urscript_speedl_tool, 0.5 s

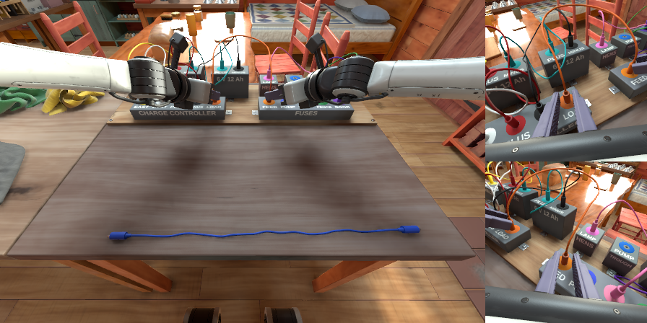R 94 298 533, -42 53 74, 87 0 49, 25. L -95 299 532, 29 55 78, 94 -1 -34, 25. Base. Head 0 49. Camera 379, 0 75 66, 100 0 0

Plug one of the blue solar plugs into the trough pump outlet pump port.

speedl(in_tool([0.084, 0.001, -0.138, 0.03, -0.15, -0.13]), a=5) # right
rq_move(206) # right
speedl(in_tool([0.082, 0.001, -0.135, -0.03, -0.14, 0.15]), a=5) # left
rq_move(206) # left
set_base([0.000, 0.000, 0.000])
set_head([0.00, 0.00])
